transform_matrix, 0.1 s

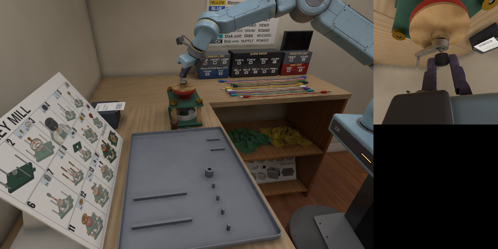R 791 -129 200, 42 -21 -88, 46 89 0, 21. Camera 710 713 451, 8 -86 -50, -100 -9 0
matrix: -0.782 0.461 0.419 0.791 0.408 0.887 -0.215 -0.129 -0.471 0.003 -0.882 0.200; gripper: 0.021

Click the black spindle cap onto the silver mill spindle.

matrix: -0.755 0.517 0.403 0.790 0.456 0.856 -0.245 -0.127 -0.472 -0.002 -0.882 0.193; gripper: 0.017
